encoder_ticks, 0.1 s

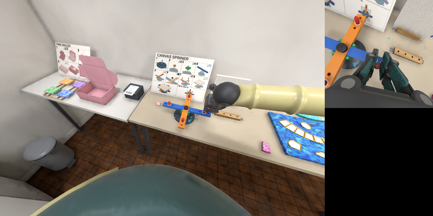R joints 111 29 76 129 67 71 86, 621 65 133, 52 18 -83, 34 -94 0, 15. Torso joints 546. Base. Camera 118 44 575, 58 38 -72, 55 -84 0
3309,2383,2913,3517,2813,2857,3030,15,546,0,0,2048

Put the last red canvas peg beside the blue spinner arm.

3305,2369,2915,3522,2809,2858,3049,0,546,0,0,2048
